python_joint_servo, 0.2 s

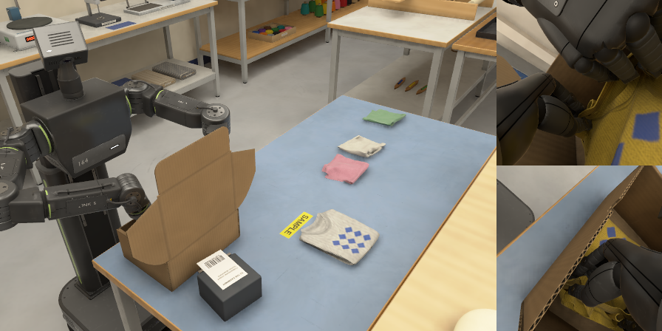R joints 96 38 -104 109 96 -65 -21, 441 -94 40, 0 -38 -93, 0 93 -38, 0, tips 11 31 103, 20 42 105, 3 46 105, -11 39 102, -23 40 92. L joints 83 21 -98 81 119 -28 -52, 548 -91 38, 17 -31 -94, -1 95 -31, 1, tips 13 -30 105, 17 -44 106, 6 -43 107, -11 -39 102, -24 -40 92. Torso joints 618. Base. Camera 1283 -581 882, -56 62 -55, 76 65 -4
right.servo_j([1.670, 0.662, -1.810, 1.905, 1.683, -1.136, -0.372])
right.gripper.move(0.000)
right.move_thumb(0.011, 0.031, 0.103)
right.move_index(0.020, 0.042, 0.105)
right.move_middle(0.003, 0.046, 0.105)
right.move_ring(-0.011, 0.039, 0.102)
right.move_little(-0.023, 0.040, 0.092)
left.servo_j([1.447, 0.363, -1.712, 1.421, 2.070, -0.491, -0.916])
left.gripper.move(0.001)
left.move_thumb(0.013, -0.030, 0.105)
left.move_index(0.017, -0.044, 0.106)
left.move_middle(0.006, -0.043, 0.107)
left.move_ring(-0.011, -0.039, 0.102)
left.move_little(-0.024, -0.040, 0.092)
torso.move(0.618)
base.move(0.000, 0.000, 0.000)

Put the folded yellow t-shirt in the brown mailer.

right.servo_j([1.671, 0.666, -1.810, 1.906, 1.684, -1.138, -0.374])
right.gripper.move(0.012)
right.move_thumb(0.013, 0.025, 0.104)
right.move_index(0.018, 0.054, 0.105)
right.move_middle(0.003, 0.057, 0.105)
right.move_ring(-0.011, 0.053, 0.103)
right.move_little(-0.025, 0.058, 0.093)
left.servo_j([1.449, 0.361, -1.714, 1.422, 2.067, -0.488, -0.910])
left.gripper.move(0.010)
left.move_thumb(0.013, -0.025, 0.104)
left.move_index(0.018, -0.055, 0.106)
left.move_middle(0.004, -0.055, 0.105)
left.move_ring(-0.011, -0.056, 0.103)
left.move_little(-0.025, -0.057, 0.093)
